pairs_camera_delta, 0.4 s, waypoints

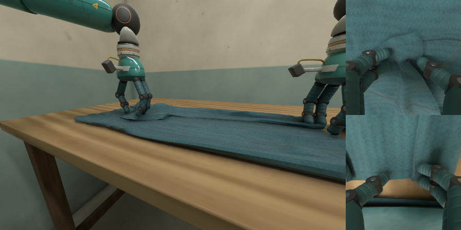R 346 18 269, 0 97 25, 41 -23 88, 40, tips 0 -29 146, 12 28 147, -12 28 147. L -123 -18 368, 0 97 25, -90 -11 42, 40, tips 0 29 145, 12 -28 146, -12 -27 147. Base. Head 34 15. Camera 116, 0 -97 -26

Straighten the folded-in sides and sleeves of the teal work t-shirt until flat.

R: position x=-7 y=-54 z=-15 grip=+1 thumb thumb_x=+0 thumb_y=-1 thumb_z=-1 index index_x=+0 index_y=+0 index_z=+0 middle middle_x=+0 middle_y=+0 middle_z=+0 | L: position x=-4 y=-78 z=-10 rotation rx=+0.1 ry=+24.1 rz=+6.6 grip=+1 thumb thumb_x=+0 thumb_y=+0 thumb_z=+0 index index_x=+0 index_y=+0 index_z=+0 middle middle_x=+0 middle_y=+0 middle_z=+0
